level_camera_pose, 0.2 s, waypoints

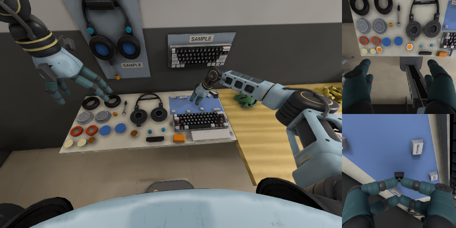R 140 525 477, -32 94 15, -42 0 -91, 4, tips 19 -9 110, 19 11 110, -19 7 108, -19 -7 108. L -265 256 250, 0 100 0, 100 0 8, 112, tips 19 66 131, 19 -66 131, -19 -66 131, -19 66 131. Camera 558, 0 82 57, 100 0 0
R535631369468594515458500409004t500500500i500500500m500500500r500500500 L434564312500600500600500508112t500500500i500500500m500500500r500500500

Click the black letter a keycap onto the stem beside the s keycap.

R525629349468593485541500409000t500502498i500495497m500499499r500502498 L434564313
